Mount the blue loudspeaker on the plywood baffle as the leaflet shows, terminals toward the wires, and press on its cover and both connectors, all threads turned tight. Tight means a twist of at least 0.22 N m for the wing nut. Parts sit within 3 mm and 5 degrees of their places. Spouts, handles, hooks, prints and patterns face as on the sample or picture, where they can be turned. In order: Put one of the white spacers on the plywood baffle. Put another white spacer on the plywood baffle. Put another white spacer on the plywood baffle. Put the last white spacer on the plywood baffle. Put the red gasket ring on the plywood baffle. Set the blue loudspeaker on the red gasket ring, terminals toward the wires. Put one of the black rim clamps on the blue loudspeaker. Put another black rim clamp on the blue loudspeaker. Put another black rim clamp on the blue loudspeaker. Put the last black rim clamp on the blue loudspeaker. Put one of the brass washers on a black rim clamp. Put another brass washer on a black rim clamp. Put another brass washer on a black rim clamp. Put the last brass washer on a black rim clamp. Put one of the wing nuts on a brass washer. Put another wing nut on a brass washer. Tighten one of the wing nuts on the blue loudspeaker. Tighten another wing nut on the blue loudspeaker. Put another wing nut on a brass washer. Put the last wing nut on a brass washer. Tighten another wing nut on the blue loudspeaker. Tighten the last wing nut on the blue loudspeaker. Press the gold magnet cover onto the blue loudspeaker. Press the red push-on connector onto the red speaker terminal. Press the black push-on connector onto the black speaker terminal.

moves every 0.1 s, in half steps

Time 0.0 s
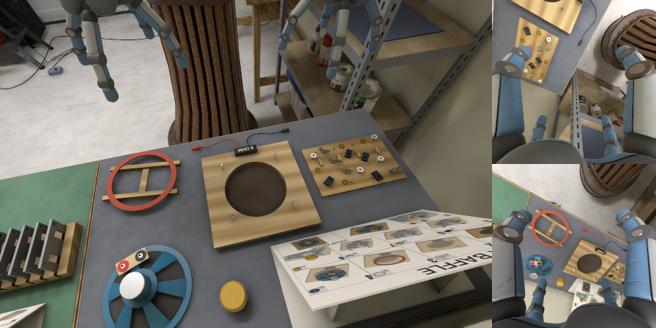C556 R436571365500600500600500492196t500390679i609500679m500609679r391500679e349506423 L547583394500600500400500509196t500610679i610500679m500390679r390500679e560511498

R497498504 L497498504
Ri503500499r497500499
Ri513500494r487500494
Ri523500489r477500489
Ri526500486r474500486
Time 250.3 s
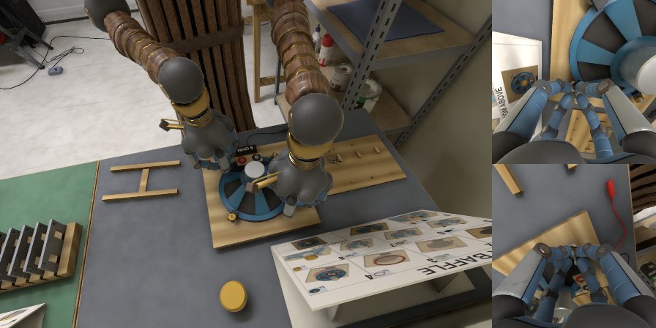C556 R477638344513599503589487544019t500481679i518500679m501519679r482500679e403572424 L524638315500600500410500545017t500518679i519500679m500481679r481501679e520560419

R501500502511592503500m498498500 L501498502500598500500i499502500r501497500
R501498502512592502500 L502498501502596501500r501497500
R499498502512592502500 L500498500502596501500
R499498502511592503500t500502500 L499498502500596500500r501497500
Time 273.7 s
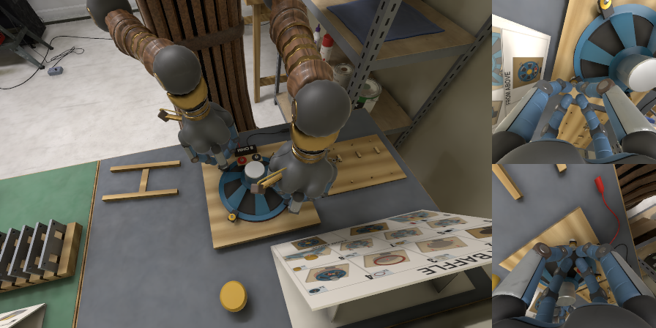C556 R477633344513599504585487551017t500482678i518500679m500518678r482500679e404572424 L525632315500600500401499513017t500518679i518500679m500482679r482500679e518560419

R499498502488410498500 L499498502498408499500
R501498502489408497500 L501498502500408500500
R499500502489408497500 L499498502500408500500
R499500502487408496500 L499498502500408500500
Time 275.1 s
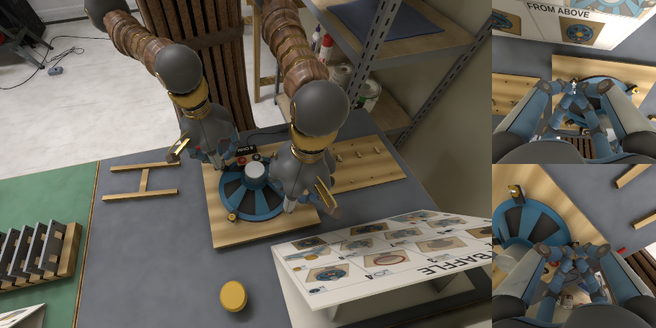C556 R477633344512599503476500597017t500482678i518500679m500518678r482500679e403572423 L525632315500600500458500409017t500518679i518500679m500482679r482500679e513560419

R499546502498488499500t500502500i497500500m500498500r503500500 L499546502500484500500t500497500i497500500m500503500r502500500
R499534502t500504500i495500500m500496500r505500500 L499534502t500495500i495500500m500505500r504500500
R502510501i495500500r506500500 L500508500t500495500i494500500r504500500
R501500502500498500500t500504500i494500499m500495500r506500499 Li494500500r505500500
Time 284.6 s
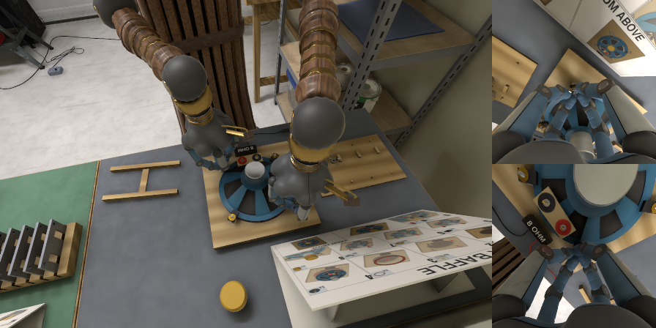C556 R476639346510599503410510458003t500486678i515494679m515508674r500502672e406572428 L525639315500600501508501400009t500518678i511489676m494489676r487509675e538557417

R499500498500506500500 Lr497487501
Rt500512493i479506488m485488493r506498496
Ri478506487m485487493r507498496
Rt500513492i477506486m485486492r508498495 Lr497487502
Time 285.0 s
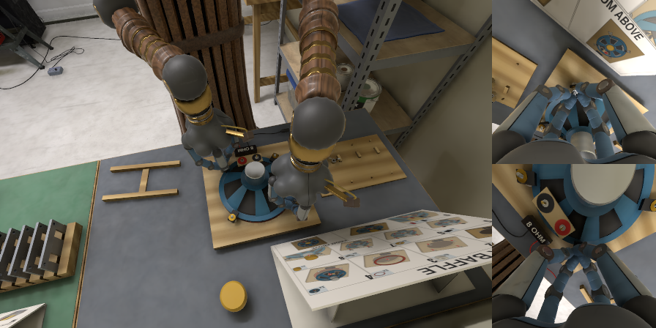C556 R476639346510599502409510459003t500486678i515494679m515508674r500502672e406572428 L525639315500600501508501400009t500518678i511489676m494489676r486509675e538557417

R499500498498476499500t500514491i476506485m485485491r508498494 L499498504500474500500
R499500498494438498500i475506485m485484491r509498493 L499498504498436499500
R498500499494434498500t500513492i477504486m489485491r507499494 L499498502498434499500t500499499i502509501m501499500r497489501
R499500502499466498500t500506495i488504492m491494496r499499499 L499498502500466500500t500502500i506509501m501496501r494492502
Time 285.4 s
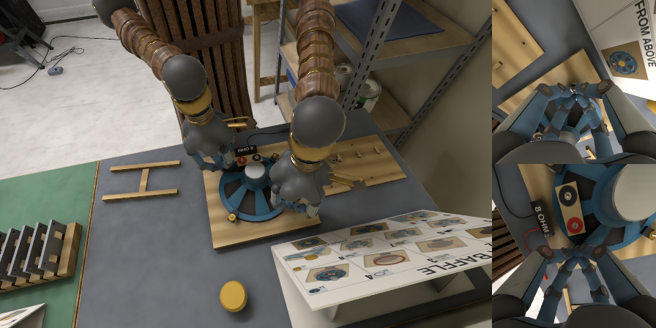C556 R476639345510599502431508428003t500487678i513495678m511509675r497501673e406572428 L525639315500600500546500411010t500516677i512494676m496487677r485505676e536558418

R501502504501492498500t500497499i502504498m492506501r487499504 L499498502t500506501i510505502m501492502r490493503
Rt500493501i507504501m492511504r482499506 Lt500507501i510505502m501491502
Rt500493502i507504501m493510504r481500507 Lt500504501i508506503m502493502r494493503
R499500504t500494502i506503501m491508503r489500504 Li505506502
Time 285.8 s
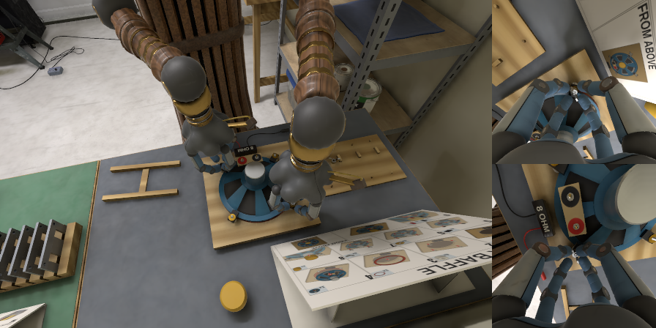C556 R476639345511599502432509427020t500480679i520500679m508519678r480500678e406572428 L525639315500600501546501411025t500523679i523497679m497479679r476501679e536558418

R497492503i503501501m490506502r497500501 L499488502t500499500i502507501m502499500r501495500
R497474503t500499500i500499500m492504501 L499470502500500500500r503496499
R489460495499498502500t500502500m494499500 L507456511500488500500t500496500i499501500m501505500r502499499
R473456473499492502500t500509495i489500494m499486493r511500494 L523456528500468500500t500496500i499498499r501501499
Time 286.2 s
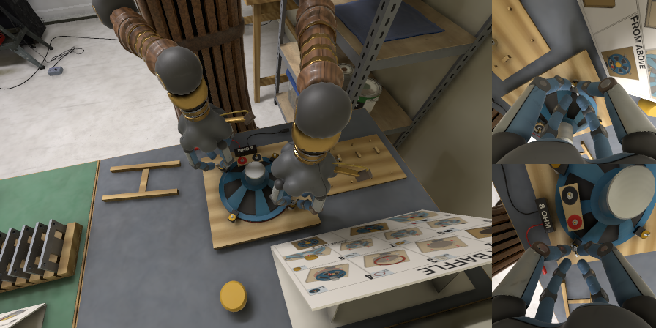C556 R474633344510599502433508426025t500479679i521500679m499523679r479500679e406572428 L526632316500600500553500415021t500520679i524502680m499480679r476498679e536559419

R452460450499486504500t500520489i474500484m500471483r526500484 L533468541500450500500t500496500
R435472430497482503500t500500501i501500501m501500500r499500501 L540482548501438498500t500497498i493499497m501505497r507501497
R427484417496480505500t500499501i500500501m500499500r500500501 L545490551501434498500t500487492i477500488m501520487r523501488
R424490414498480506500t500497502i503500502m500503502r497500502 L545492551501434498500t500499500i497500500m501500500r504501500
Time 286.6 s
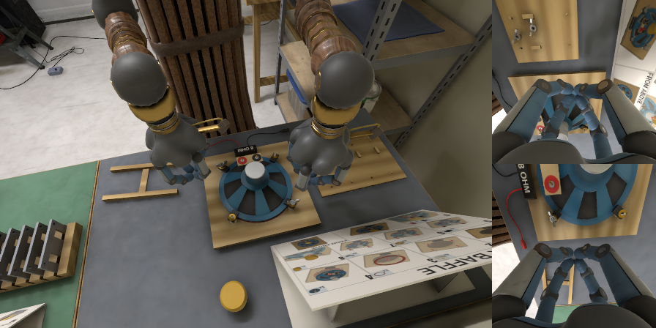C556 R459628327507600501444505417009t500485677i514500676m500514675r486500675e408572421 L536628326500600500586500448001t500512675i512501674m500491674r487500674e534563429

R423492416498480506500t500498501i503500502m500503502r497500502 L544494553500434500500t500502503i501500503r499501503
R425494417496480505500t500508496i489500494m500490494r511500494 L543494553500434500500t500505503i505499503m500495503r495500503
R424498419496480507500t500517490i477500485m500478485r523500485 L545496551502434499500t500490494i484499491m500516491r516500491
R422502418496478507500t500498501i503500502m500503502r497500502 L545498551502434499500t500498499i498500499m500501499r502500499
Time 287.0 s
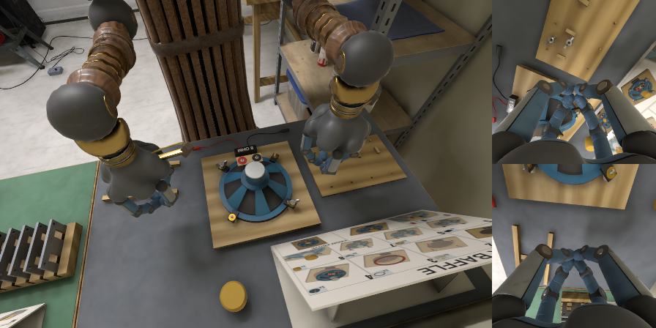C556 R442627308503600501458502409003t500489675i510500674m500511673r490500674e411571409 L546627337500600500600500497002t500512676i512500675m500490675r488501675e531567440

R428504422496480505500t500493504i508500505m500508505r492500505 L545500551501434498500t500490495i485500492m500514492r515500492
R435504430496484505500m500507505 L543502551500434500500t500494497i491500495m500508495r509499495
R448504444496486505500 L542504548500436500500t500500501i500499500m500500501r501499500
R465502462497490503500 L540506546501442498500t500505503i505500504m500493504r495499504
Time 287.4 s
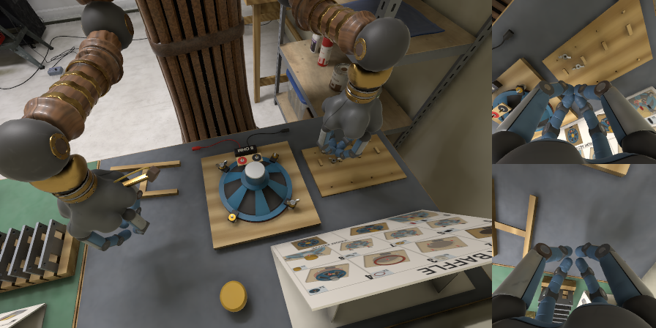C556 R429629293501600500470500405017t500482679i517500679m500518679r482500679e413569397 L555628348501600500589500546004t500512677i513500676m500489676r487500676e528569448

R479500479497494503500 L532508539501454498500r495500503
L520510525500472500500r497500502
R500498500 L510510514502486501500
L506506508502492501500
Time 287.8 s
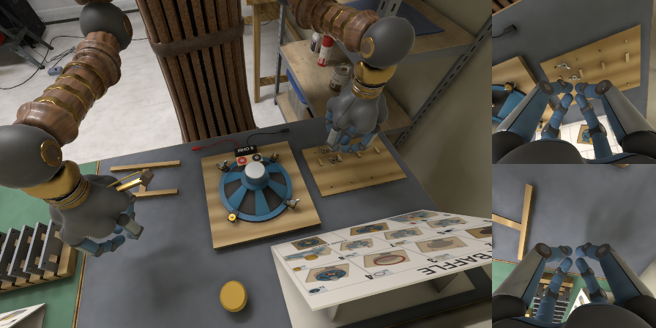C556 R427629291500600499471499404017t500482679i518500679m500518679r482500679e413569395 L560630353500600500578499563013t500516679i516500679m500484679r484500679e527570451

L503502503500496500500
hold
L499500502
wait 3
R499498502
hold
hold
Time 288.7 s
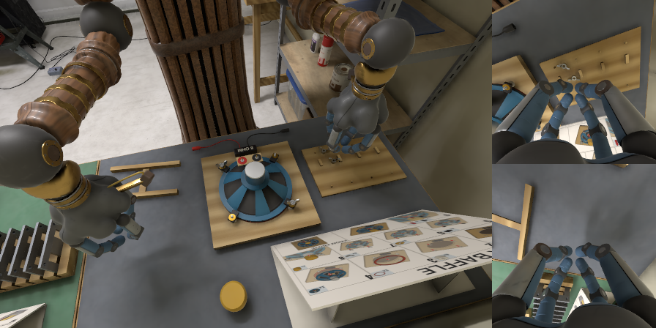C556 R427629291500600499471498404017t500482679i518500679m500518679r482500679e413569395 L560631353500600500577499564013t500516679i516500679m500484679r484500679e527570451

L499520504
L499540504
L501550502
L501552502
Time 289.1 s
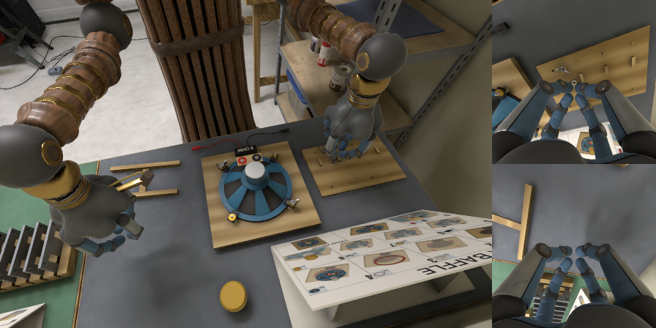C556 R427629291500600498471498404017t500482679i518500679m500518679r482500679e413569395 L560638353500600501577499564013t500516679i516500679m500484679r484500679e527570452

L499544504498498499500
L499532504
L499516502
L500504500
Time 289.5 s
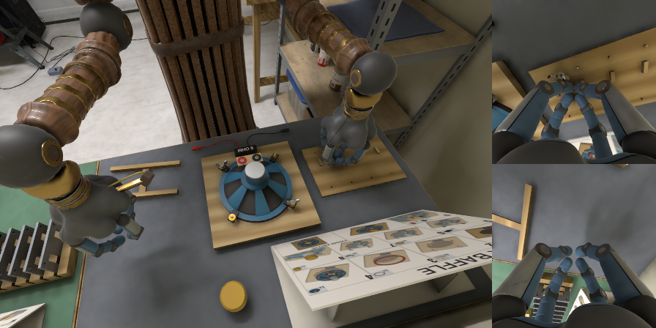C556 R427629291500600499471498404017t500482679i518500679m500518679r482500679e413569395 L560646353500600500576500564013t500516679i516500679m500484679r483500679e526570452

L494498492
L488498484
L485498481
L486500483
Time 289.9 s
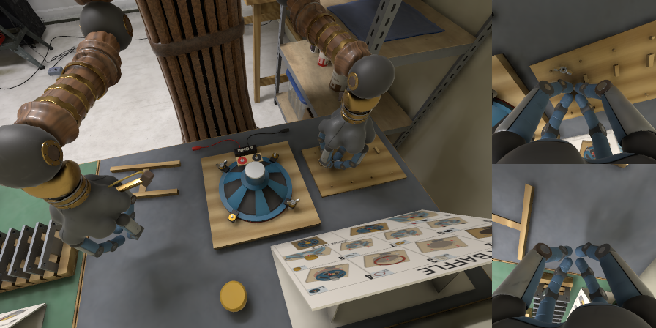C556 R427629291500600499471498404017t500482679i518500679m500518679r482500679e413569395 L558646350501600500576499564013t500516679i516500679m500484679r483500679e527570450

hold
L496500499t500502500i503500500m500497500r498501499
L498488501500500500500t500504500i504500500m500495500r496501499
L498472501t500505500m500496500
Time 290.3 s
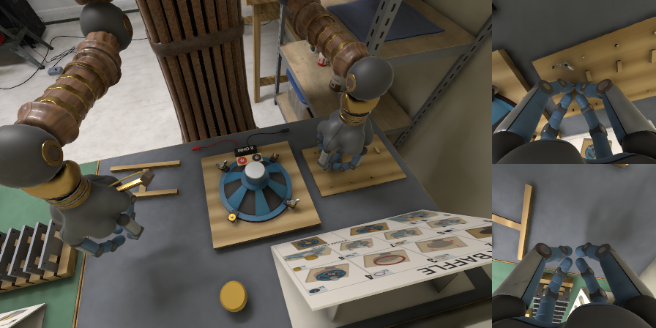C556 R427629291500600499471498404017t500482679i518500679m500518679r482500679e413569395 L557645349501600500576499564018t500519679i518500679m500482679r482500678e528570449

L499456502t500503500
L501446504t500501500
L501456502t500499500
L499472502
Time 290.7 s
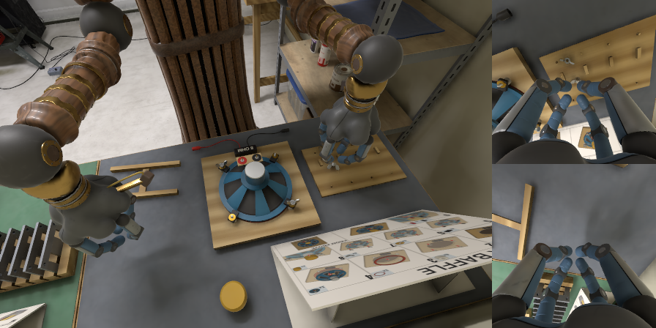C556 R427629291500600499471499404017t500482679i518500679m500518679r482500679e413569395 L557635349501600500576499564023t500522679i520500679m500479679r479500678e528570449

L499484502
L502490501
hold
hold
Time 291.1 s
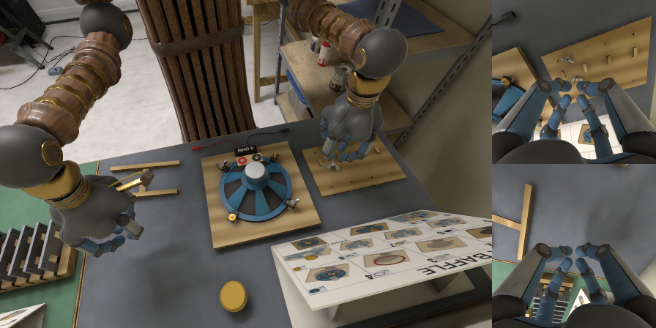C556 R427629291500600499471498404017t500482679i518500679m500518679r482500679e413569395 L557632348501600500576499565022t500521679i520500679m500479679r479500678e528570449

hold
hold
L499498502
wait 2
L496510520500508500500
L493522538500518500500
L489534555500526500500
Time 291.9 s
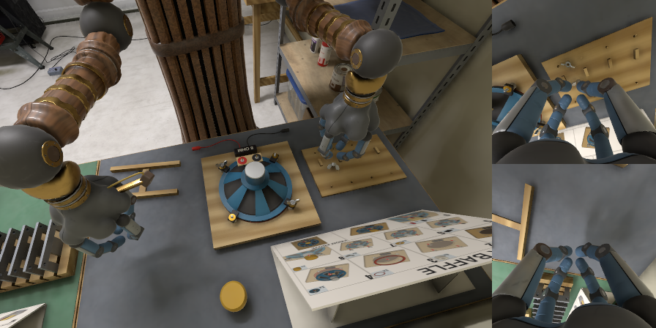C556 R427629291500600499471499404017t500482679i518500679m500518679r482500679e413569395 L556635352501600500581499559022t500521679i520500679m500479679r479500678e526570452

L490542562500530500500
L491542550500522500500
L494540527500512500500
L497536511500506500500
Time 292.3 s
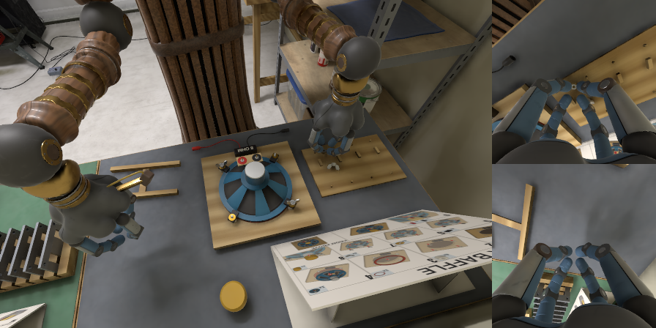C556 R427629291500600498471498404017t500482679i518500679m500518679r482500679e413569395 L554644362501600500589499545022t500521679i520500679m500479679r479500678e520572461

L501530504
L501516502
hold
Lt500497500i497500500m501502501r502500501
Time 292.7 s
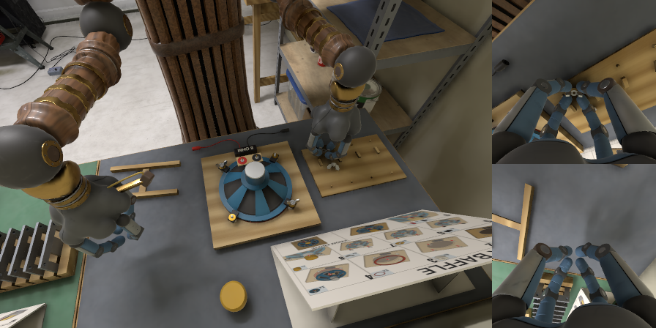C556 R427629291500600499471498404017t500482679i518500679m500518679r482500679e413569395 L554648362501600500590499544021t500521679i520500679m499480678r479500678e520572461

Lt500495500i495500500m501504500r504500500
Lt500495500i495500500m501505500r505500500
L499502502t500495500i494500500m500505500r506500500
Lt500495500m500505500r505500500
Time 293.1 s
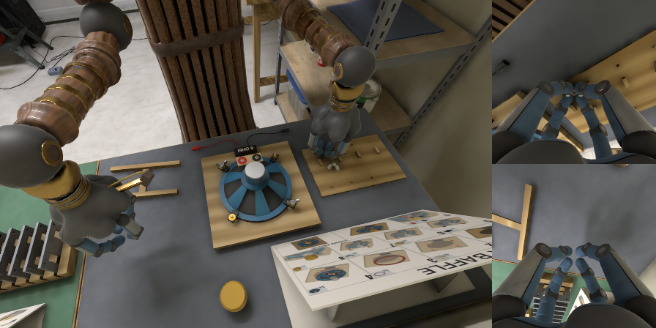C556 R427629291500600499471498404017t500482679i518500679m500518679r482500679e413569395 L554648363501600500590499544012t500516679i515500679m500484679r483500679e520572461

Lt500499499i499500499m500501499r501500499
Lt500496497i494500496m500506496r506500496
Lt500495496i493500495m500507495r507500495
hold
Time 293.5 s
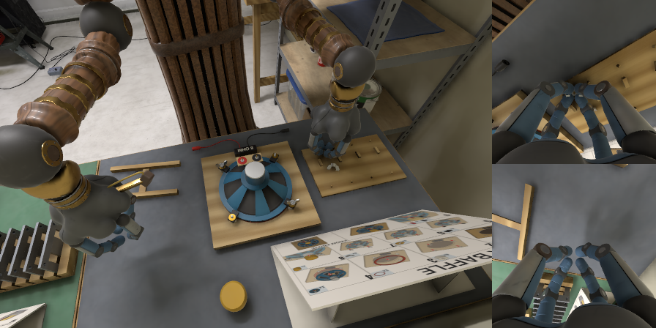C556 R427629291500600499471499404017t500482679i518500679m500518679r482500679e413569395 L554648363501600500590499544009t500514678i514500678m500485678r485500678e520572461

L499500502t500496498m500506497r506500497
Li494500497
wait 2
L499482502
L499462502
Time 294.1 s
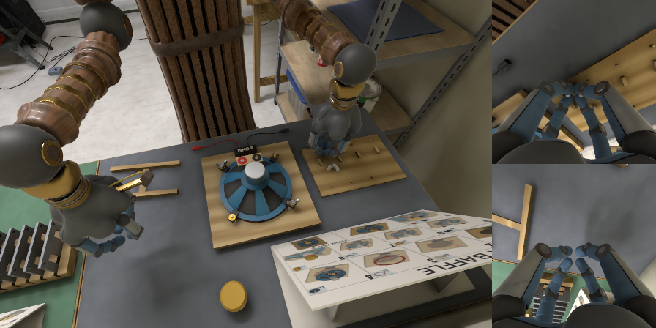C556 R427629291500600499471499404017t500482679i518500679m500518679r482500679e413569395 L554646362501600500590499544010t500514679i514500678m500485678r484500678e520572461

L499446502
L499440502
L501438502
L501438502
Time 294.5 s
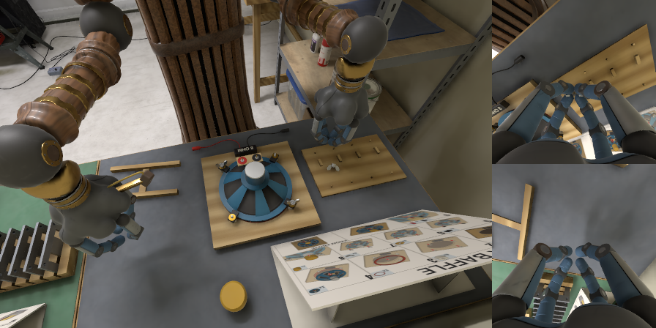C556 R427629291500600499471499404017t500482679i518500679m500518679r482500679e413569395 L554632363501600500590499544010t500514679i514500678m500485678r484500678e520572461

L500438500
L497440497
L485444489
L469450478
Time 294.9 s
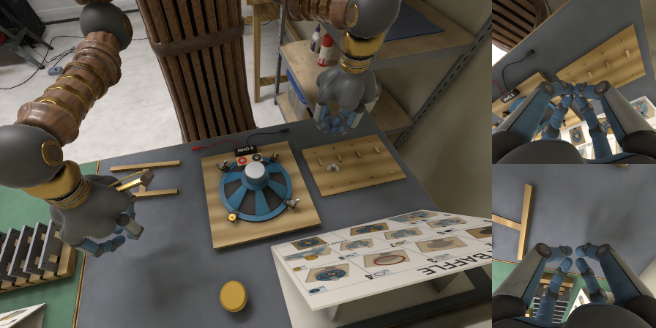C556 R427629291500600499471498404017t500482679i518500679m500518679r482500679e413569395 L551620360501600500590499544010t500514679i514500678m500485678r484500678e521571459

L446464458
L426474440
L415480430500498500500
L411482427
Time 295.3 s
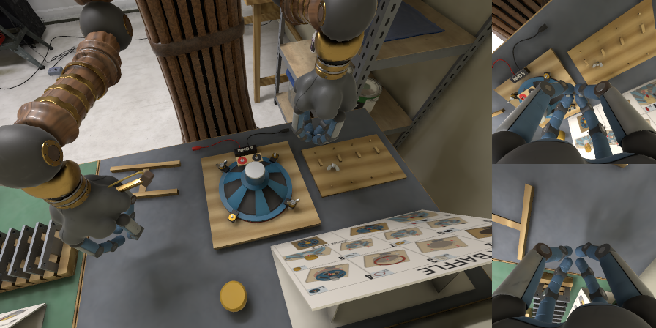C556 R427629291500600498471498404017t500482679i518500679m500518679r482500679e413569395 L535614347502600500589498545010t500514679i514500678m500485678r484500678e525570449

L409486427499498502500i495499498m501506497r506501497
L407490426
L409496427
L409502427498498501500
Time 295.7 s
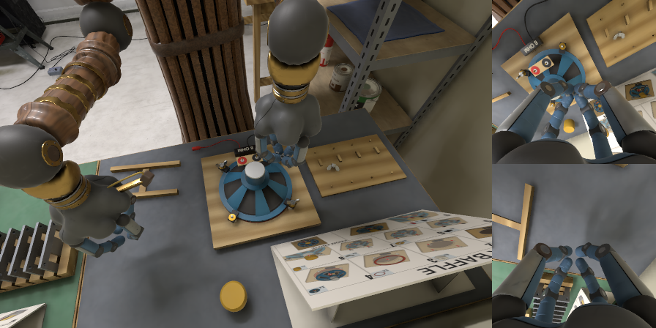C556 R427629291500600498471498404017t500482679i518500679m500518679r482500679e413569395 L514613330502600501589498546010t500514679i514500679m500485678r485500678e526565432

L409508427
L409514427
L411520429
L416528433497498503500
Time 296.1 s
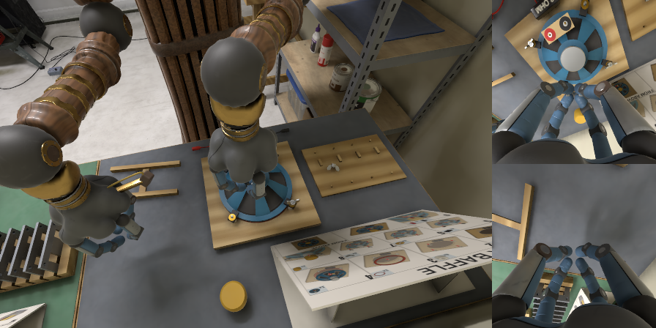C556 R427629291500600498471498404017t500482679i518500679m500518679r482500679e413569396 L494617313502600501588498547010t500514679i514500679m500485678r485500678e523557414

L435546447
L456558466
L479550485
L497532497
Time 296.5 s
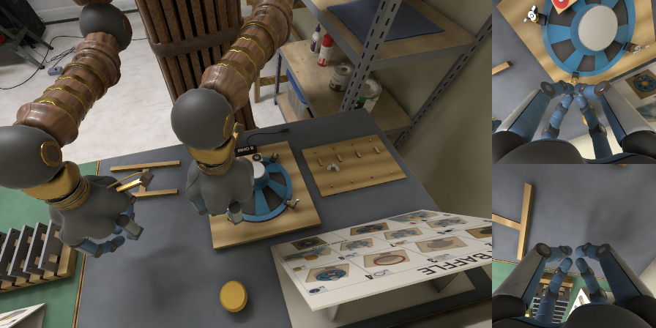C556 R427629291500600499471499404017t500482679i518500679m500518679r482500679e413569396 L485628306501600501588498547010t500514679i514500679m500485678r485500678e518551405

L503520503i494499496
L503512503
hold
hold
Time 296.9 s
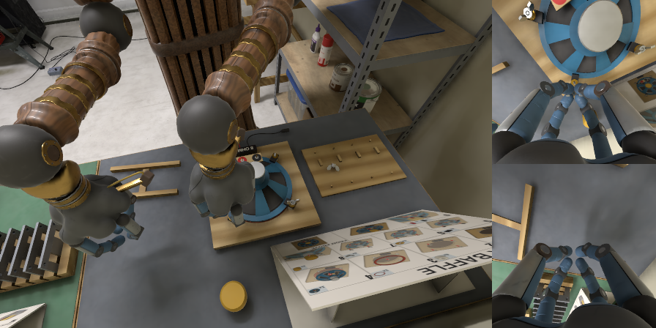C556 R427629291500600499471499404017t500482679i518500679m500518679r482500679e413569396 L485630306501600500588499547010t500514679i514500678m500485678r485500678e517552405

hold
hold
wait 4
L499500502
L501504502
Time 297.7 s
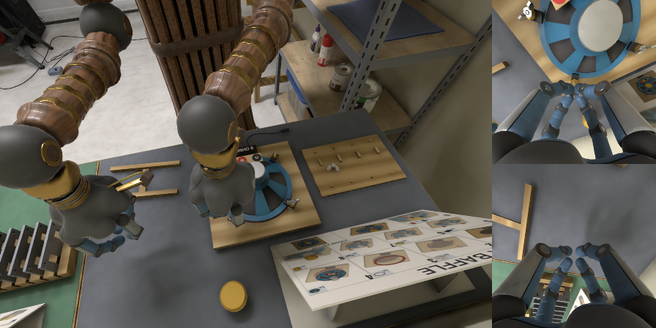C556 R427629291500600499471499404017t500482679i518500679m500518679r482500679e413569396 L485631306501600500588500547010t500514679i514500678m500485678r485500678e517552405

L501506502
L501508504
L501508504
L501510502
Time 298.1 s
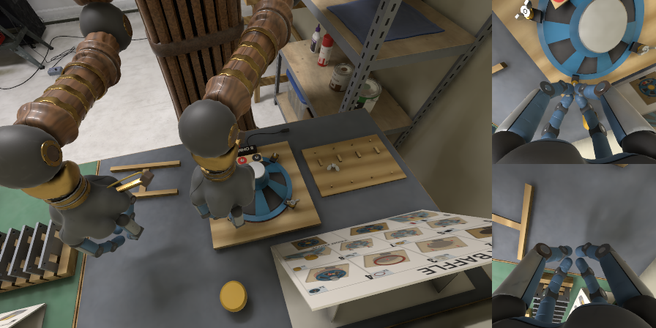C556 R427629291500600499471499404017t500482679i518500679m500518679r482500679e413569396 L485633306501600500588499547010t500514679i514500678m500485678r485500678e517552405

L501510502
L501508502
L501508502
L501508502
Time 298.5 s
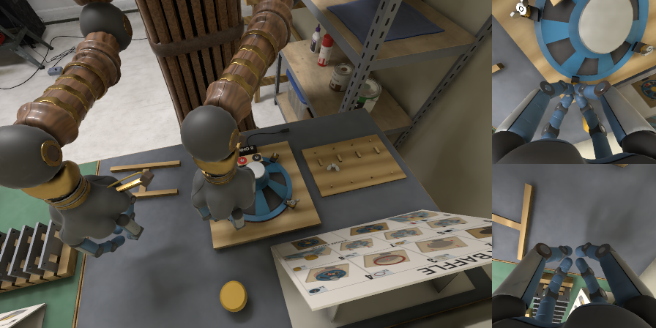C556 R427629291500600499471499404017t500482679i518500679m500518679r482500679e413569396 L485635306501600500588499547010t500514679i514500678m500485678r485500678e517551405

L501510502
L501510502t500495497i495499497
L501508504
L501508504
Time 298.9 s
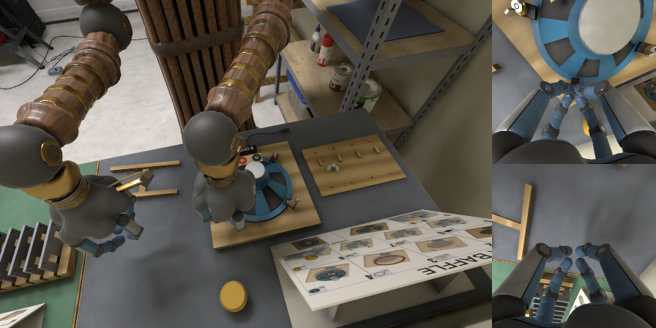C556 R427629291500600499471499404017t500482679i518500679m500518679r482500679e413569396 L485638306501600500588500547009t500514678i514500678m500485678r485500678e517551404

L501510504
hold
hold
L501498502
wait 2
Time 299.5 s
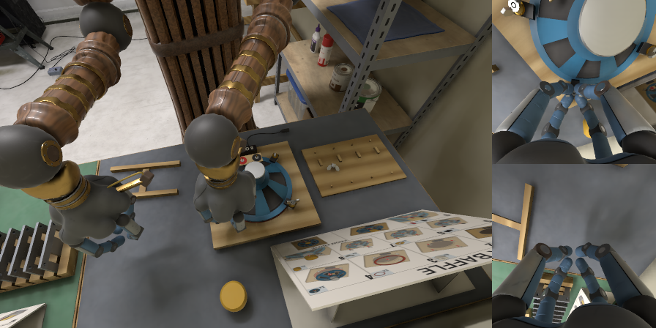C556 R427629291500600499471499404017t500482679i518500679m500518679r482500679e413569396 L486639306501600500588499547009t500514678i514500678m500485678r485500678e517551404

hold
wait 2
L499498504500530500500t500496498i495500498r506500497
L499498504500562500500
L501498502500572500500
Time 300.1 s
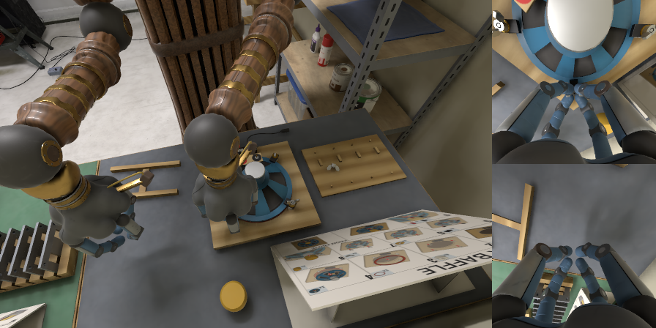C556 R427629291500600499471499404017t500482679i518500679m500518679r482500679e413569396 L486639306501600500598499519010t500514678i514500678m499485678r485501678e518551404

L501498502500566500500
L501498502500540500500
hold
hold
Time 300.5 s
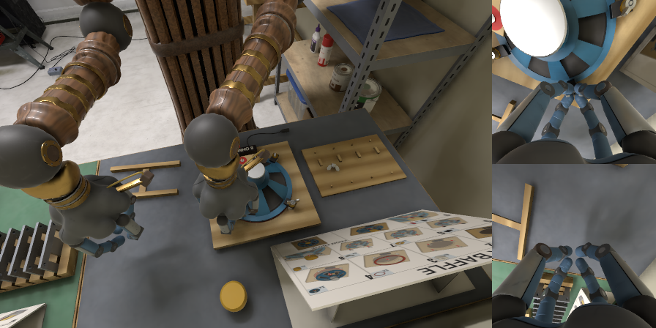C556 R427629291500600499471499404017t500482679i518500679m500518679r482500679e413569396 L486639306501600500600499494010t500514678i514500678m499485678r485501678e519551403

Lt500496499i497500499m502505498r504499498
Lt500499499i499500499m501502499r501500499
Lt500501500i501500500m500499500r499500500
Lm500499500r499500500
Lt500502500i502500500m500498500r498500500
Lt500503500i503500500m500497500r497500500
hold
